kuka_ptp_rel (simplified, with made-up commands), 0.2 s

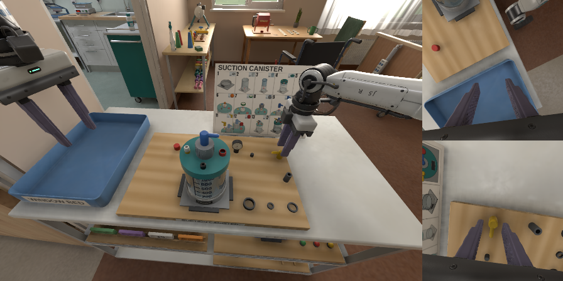R joints 95 37 -103 76 -83 81 -51, 555 -240 75, 0 0 -100, -100 2 0, 40. L joints 116 64 -95 102 105 -105 -71, 424 341 247, 0 0 -100, -94 35 0, 55. Torso joints 334. Base. Head 3 45. Camera 151 4 506, 71 3 -71, 5 -100 0

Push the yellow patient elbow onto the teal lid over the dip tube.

R: PTP_REL {A1 -1.81, A2 -0.15, A3 -0.43, A4 -0.39, A5 -0.97, A6 -1.81, A7 -0.09}
L: PTP_REL {A1 0.03, A2 0.08, A3 0.02, A4 0.09, A5 0.01, A6 -0.01, A7 0.01}
